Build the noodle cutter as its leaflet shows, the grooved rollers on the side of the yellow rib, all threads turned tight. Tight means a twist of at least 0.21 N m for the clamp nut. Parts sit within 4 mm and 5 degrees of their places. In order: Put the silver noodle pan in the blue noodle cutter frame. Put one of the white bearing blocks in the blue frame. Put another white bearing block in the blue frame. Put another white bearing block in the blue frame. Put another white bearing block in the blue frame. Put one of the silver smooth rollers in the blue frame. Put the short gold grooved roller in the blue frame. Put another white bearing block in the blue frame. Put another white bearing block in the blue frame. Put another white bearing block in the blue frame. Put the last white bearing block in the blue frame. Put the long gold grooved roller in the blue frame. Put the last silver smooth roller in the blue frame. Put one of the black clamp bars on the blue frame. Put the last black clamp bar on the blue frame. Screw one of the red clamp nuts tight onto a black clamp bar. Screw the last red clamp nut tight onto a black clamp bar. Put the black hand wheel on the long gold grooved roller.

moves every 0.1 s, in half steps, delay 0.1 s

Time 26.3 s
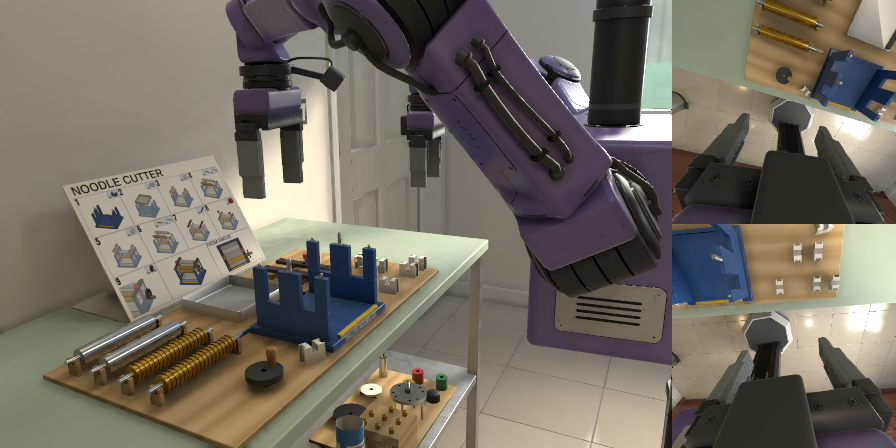C515 R540552515500600500540500591094e612509556 L477537437500600500540500592094e511486360

hold
B496500500
B485500500
B471500500
B457500500
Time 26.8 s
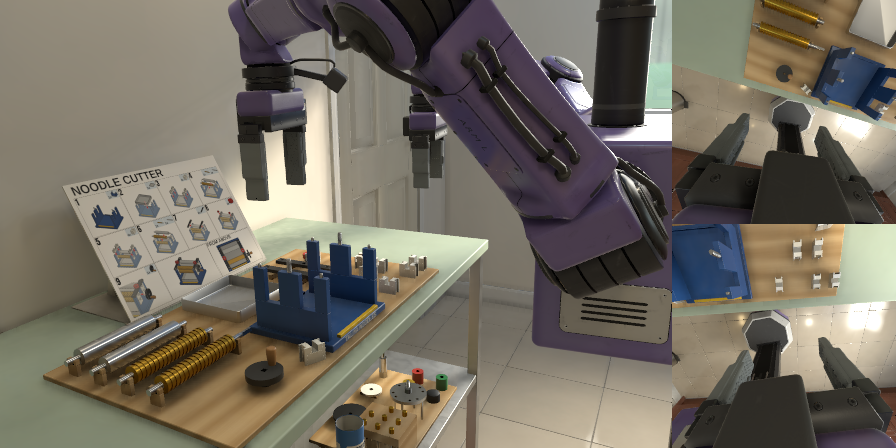C515 R544553514500600500540500591094e618509554 L480538435501600500540500592094e517486358

B447500500
B441500500
B440500500
B442500500
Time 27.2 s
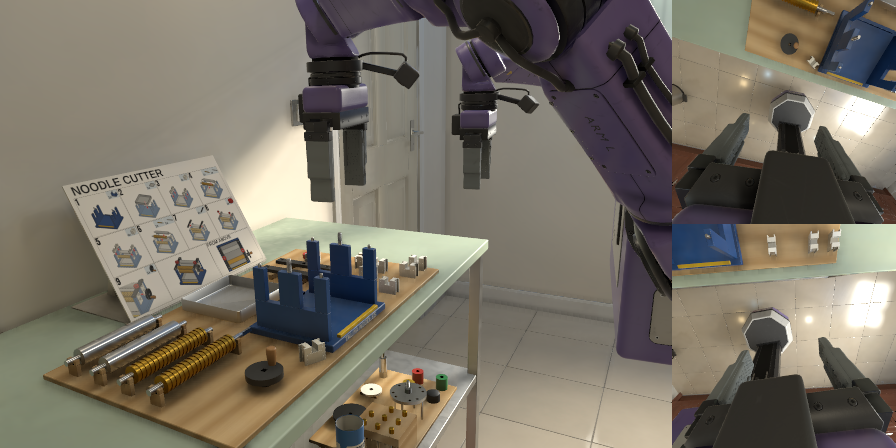C515 R568552503500600500540500591094e640509544 L505537425500600500540500592094e539485348

B449500500
B459500500
B472500501
B486500501
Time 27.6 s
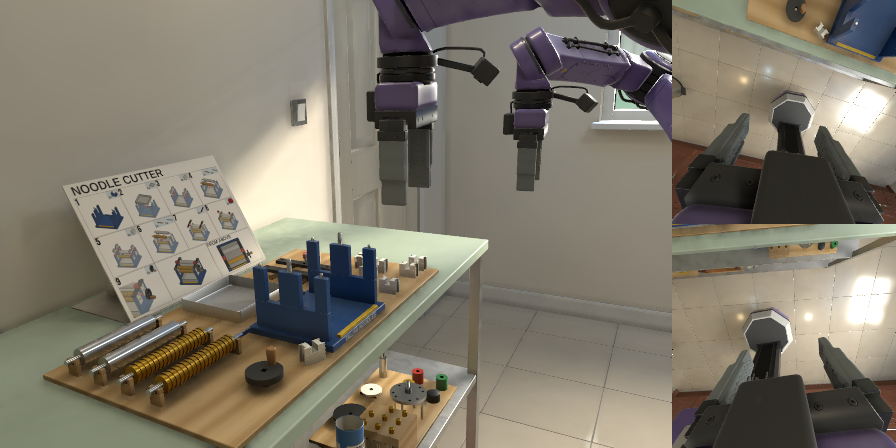C515 R584552496499600500540500591094e654509538 L521537418499600500540500592094e553486342

B498500504
B504500512
B507500523
B510500535
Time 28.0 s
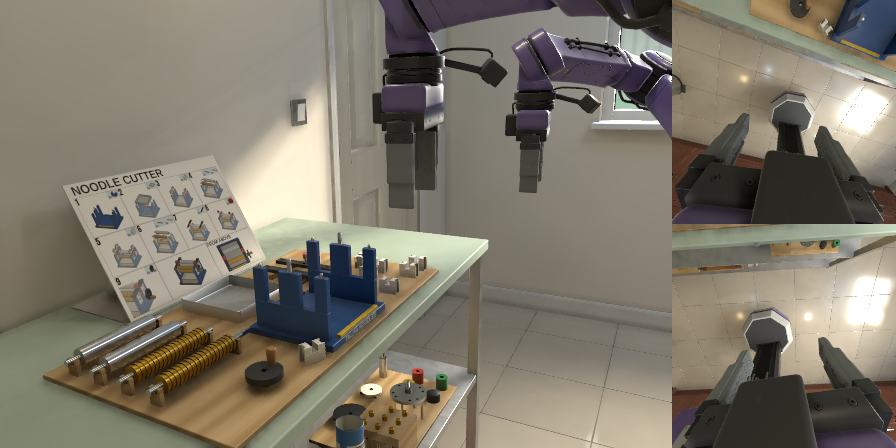C515 R580552495500600500537500593094e651509537 L520537414500600500537500593094e557486338

R502498494 L502498494 B513500545
L499500496 B515501553
B517501561
B519501567
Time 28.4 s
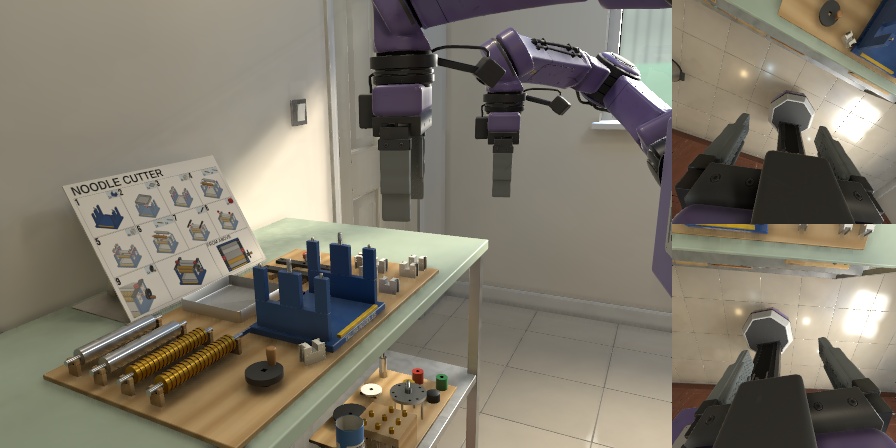C515 R562552485500600500523500597094e625509539 L515537397500600500522500597094e563486328

R498500499 L499500498 B521501572
B522501577
R499498498 L501500496 B523502581
B523502582
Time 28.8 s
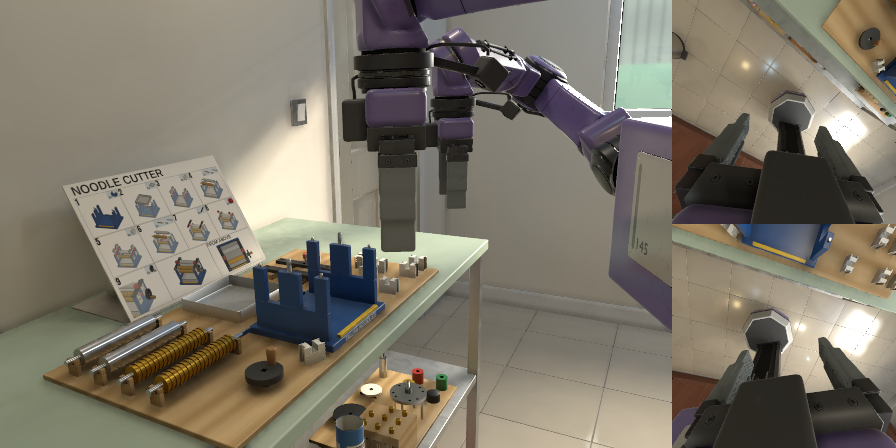C515 R537552468500600500500500600094e587509534 L511537371500600500500500600094e574486314

B523502581
R501500498 B522502578
B522502576
B521501571
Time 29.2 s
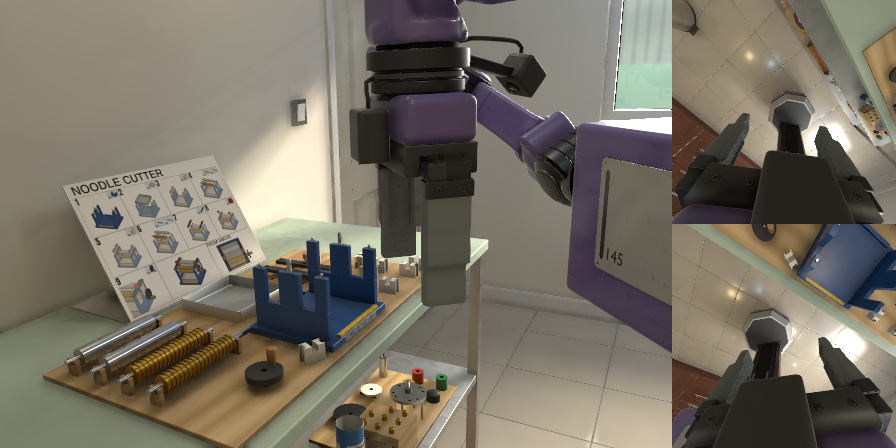C515 R516552444500600500477500597094e549509520 L514537343500600500476500597094e588486303

R502500501 B519501565
B516501559
B514501551
B512501541
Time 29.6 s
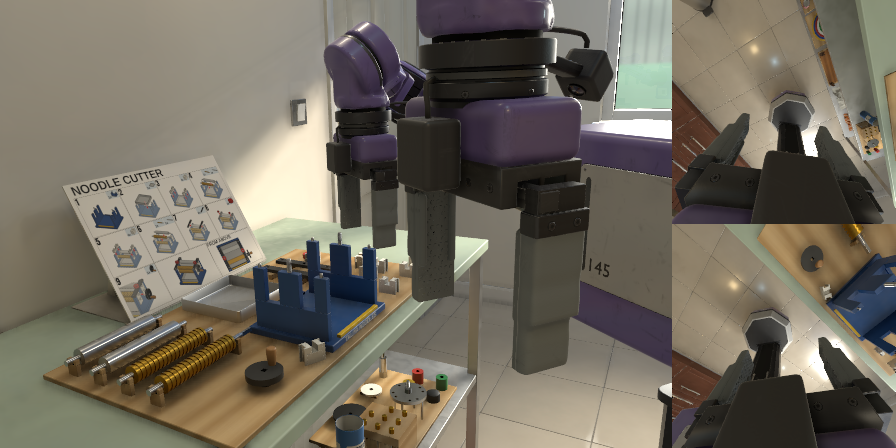C515 R505552423500600500460500591094e524509504 L521538323500600500459500591094e601486298

L501498502 B509501531
L499498504 B506500520
R501500504 B503500510
hold
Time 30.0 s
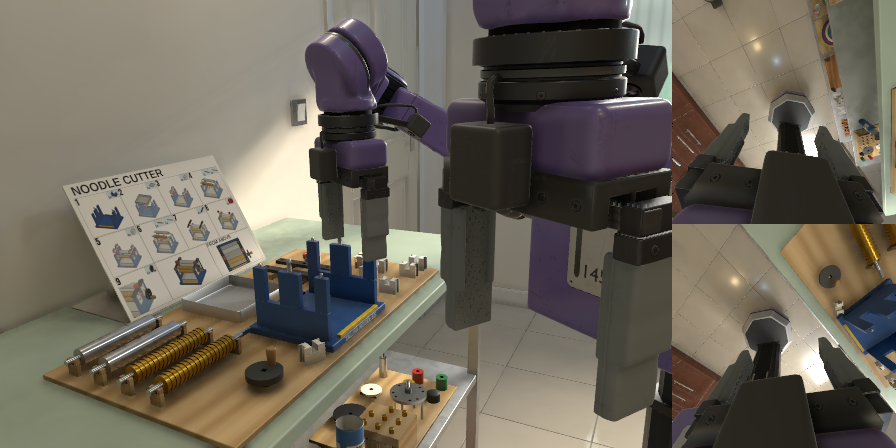C515 R501552415500600500454500589094e515509497 L524537317500600500453500588094e605486296

hold
L499500502
hold
hold
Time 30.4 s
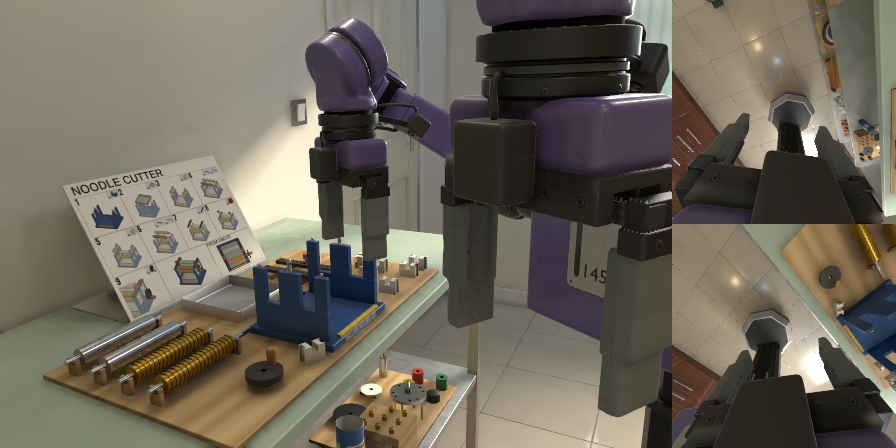C515 R502552415500600500454500589094e515509497 L524537317500600500453500588094e605485296

hold
hold
hold
hold
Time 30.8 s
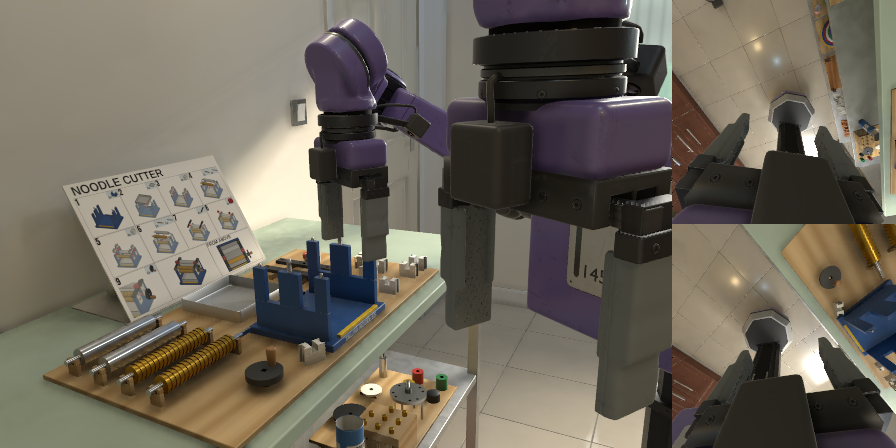C515 R502552415500600500454500589094e515509497 L524537317500600500453500588094e605485296

R502504501501504496500
R502508501505510491500
R503514503509518484500
R505518504513526477500e497478480
R507524506517536471500e498470472
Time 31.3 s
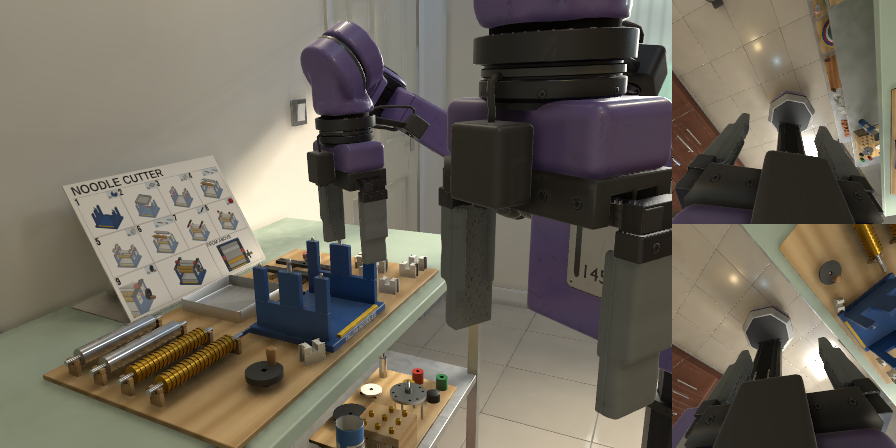C515 R502554415505600502459500591094e514508496 L524537317500600500453500588094e605485296

R504526507522546467500e499464468
R501526511528556462500e498458462
R496526513532568461500e498456456
R489524516536580461500e501452452
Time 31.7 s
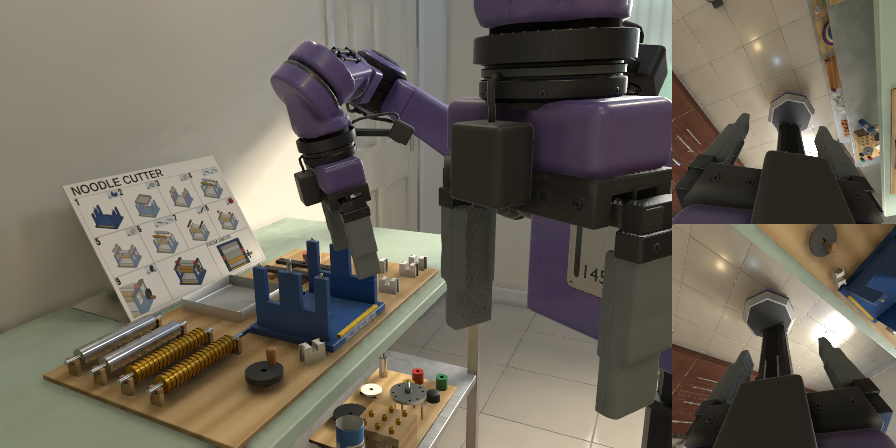C515 R503558417526596510482494598094e514502490 L524537317500600500453500588094e605485296

R480520517542592462500e505450447
R467512520545602465500e510446443
R452504524548612470500e514442437
R434494527548620476500e521440435
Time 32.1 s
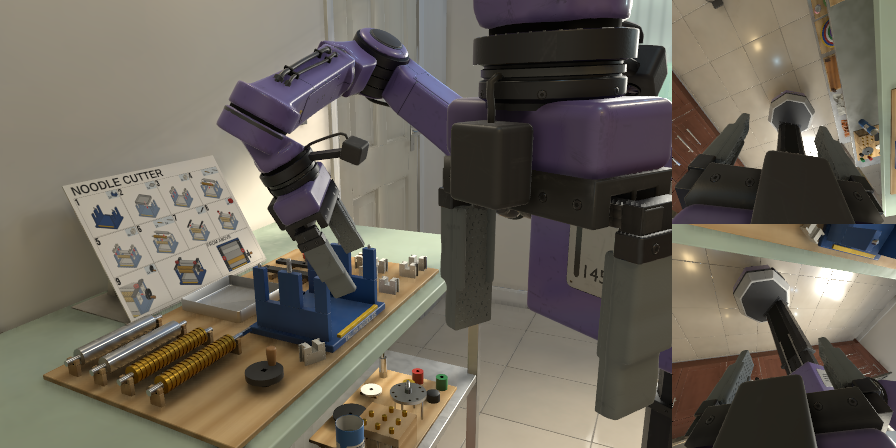C515 R500561419551585512528471592094e515494481 L524537317500600500453500588094e605486296

R415486534548626485500e526440431
R400480542542624491500e529444427
R393476553534612499500e530448423
R394482565519590507500e526454418
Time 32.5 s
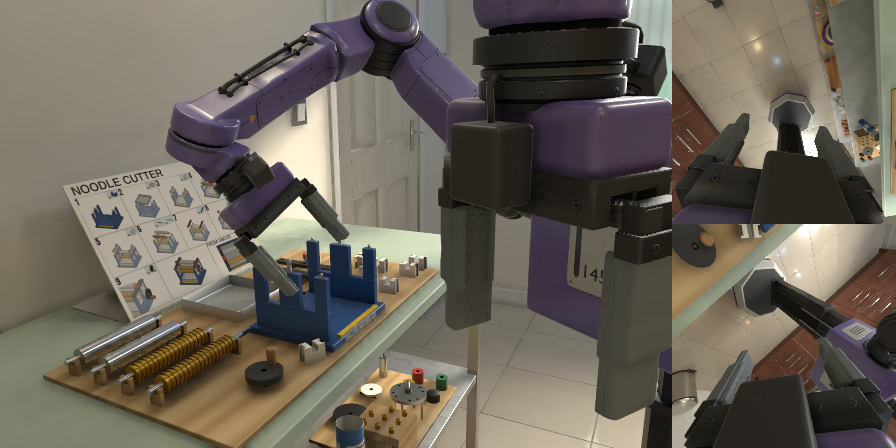C515 R487559425561579493572448546094e519485470 L524537317500600500453500588094e605486296

R403496578503560518500e521464412
R418512591490526526500e513476410
R434524593482498532500e506486412
R450528594481478536500e501496417
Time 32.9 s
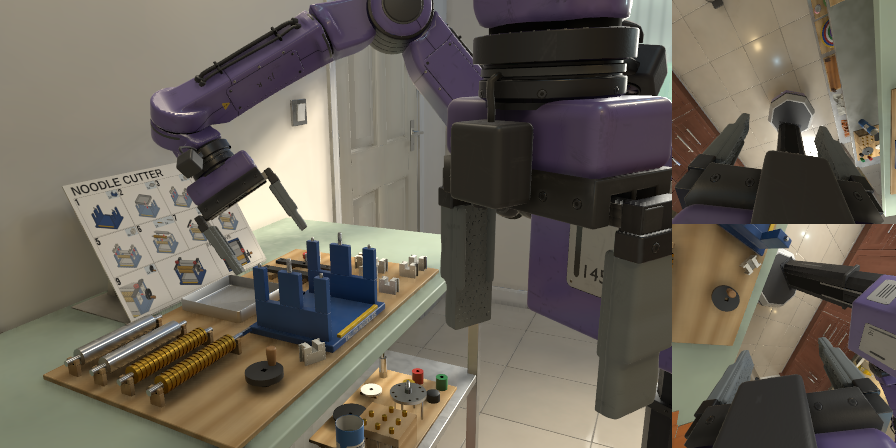C515 R472559437550583476586453519094e521480457 L524537317500600500453500588094e605486296

R461526591485464539500e499500423
R468520589488456540500e498504427
R471512585492452541500e499508431
R472502583497450541500e498510435
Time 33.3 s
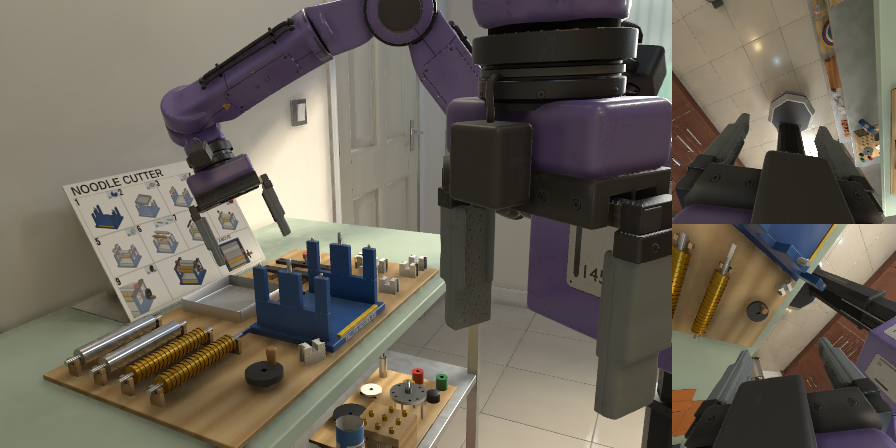C515 R465562451536590476589474538094e521480446 L524537317500600500453500588094e605485296

R473492580501450540500e501512440
R474484576504450537500e500512442
R476478570508452536500e501512446
R477472564510454532500e502512451
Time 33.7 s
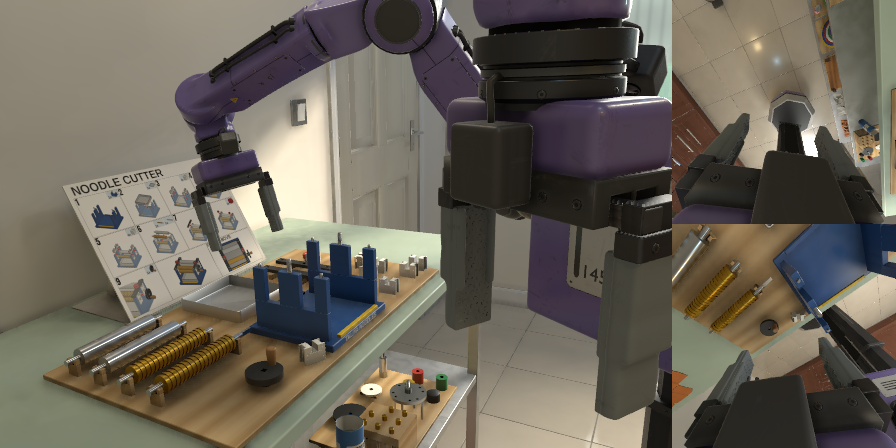C515 R461561464522596483579492560094e521482437 L524537317500600500453500588094e605485296

R480470557512458531500e503512455
R482468549513460527500e503512459
R482468541514464523500e504510464
R486470533513470518500e504510470
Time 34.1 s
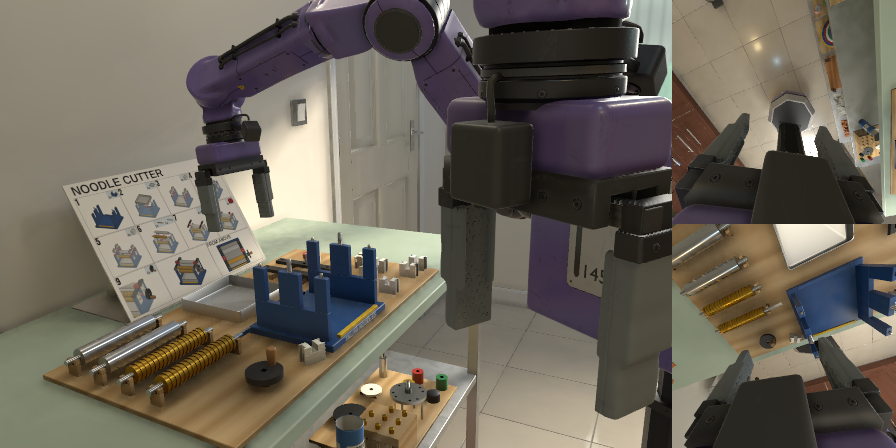C515 R458556473509599493564500577094e521484430 L524537317500600500453500588094e605485296

R488474526511476513500e503508476
R492480521507482510500e503506482
R494486513506488508500e501504488
hold
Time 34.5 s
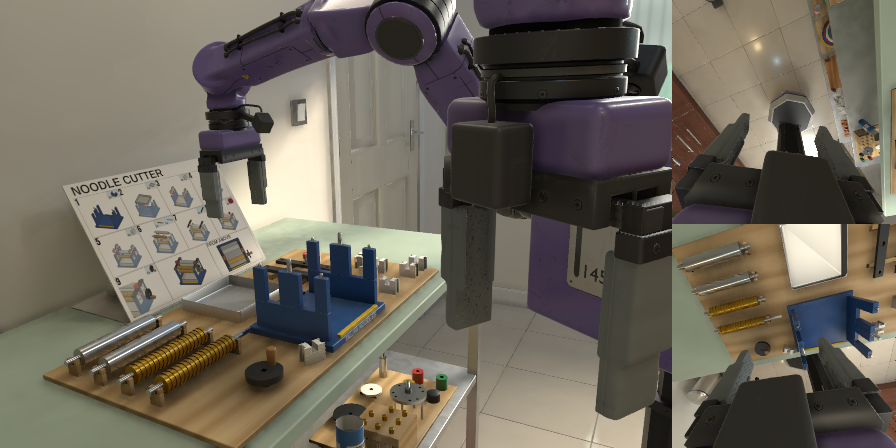C515 R456553476502600499554500584094e522485428 L524537317500600500453500588094e605485296

R499496504
hold
hold
hold
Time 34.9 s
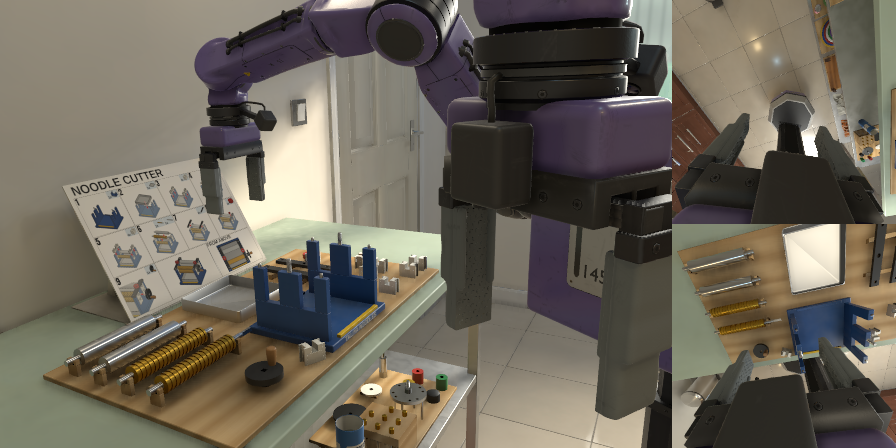C515 R456552477500600500552500586094e522485427 L524537317500600500453500588094e605485296

R500512500500498500460
R500522500500498500460
R501522498500498500460
R500514500500500500486
hold
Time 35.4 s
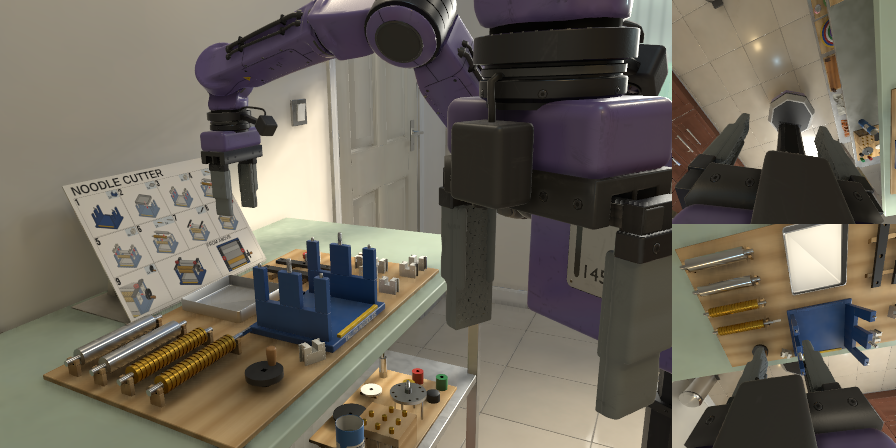C515 R456554477500600500551500586040e521485426 L524537317500600500453500588094e605485296

hold
hold
hold
hold
R491516510500500500474
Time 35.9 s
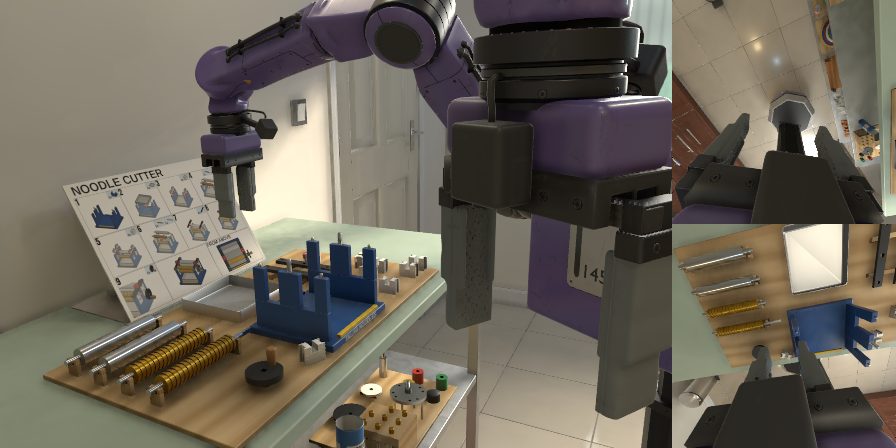C515 R456555477500600500551500586040e521486426 L524537317500600500453500588094e605485296

R482536520
R467562534
R455584547e435544538
R447600555e426556547
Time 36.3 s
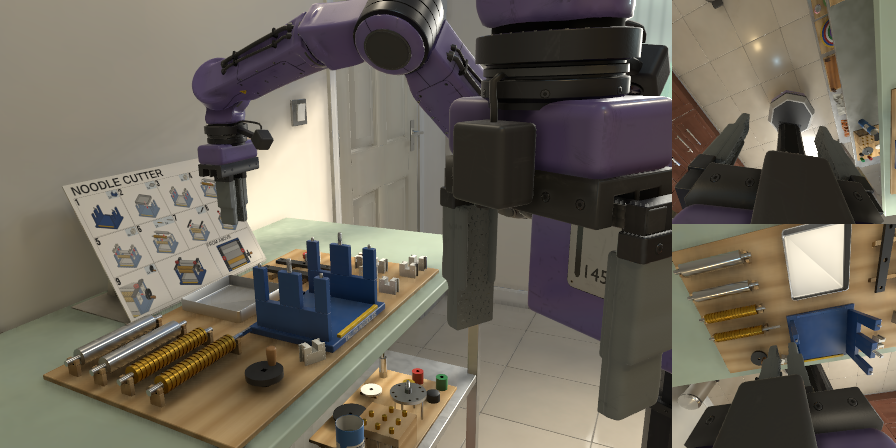C515 R452562481500600500551500586014e515489430 L524537317500600500453500588094e605485296

R443608561500500500500e424564553
R442610563e427570560
R442610563e431576566
R444612563e436582569
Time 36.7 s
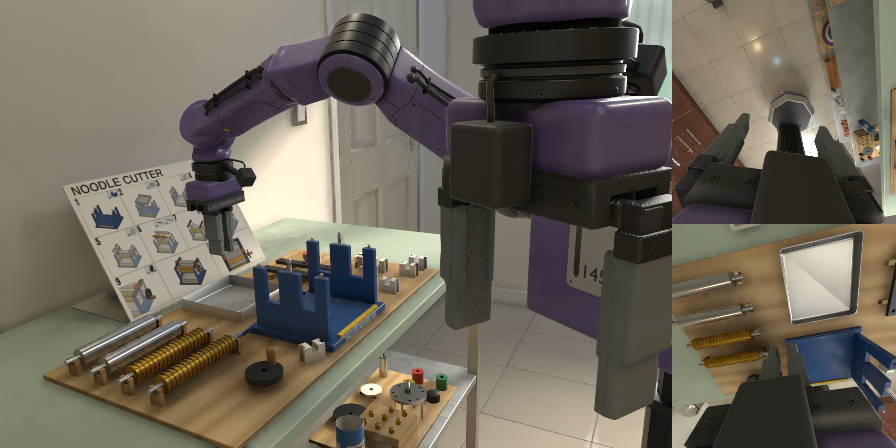C515 R443579491501600500551500586014e504499439 L524537317500600500453500588094e605485296

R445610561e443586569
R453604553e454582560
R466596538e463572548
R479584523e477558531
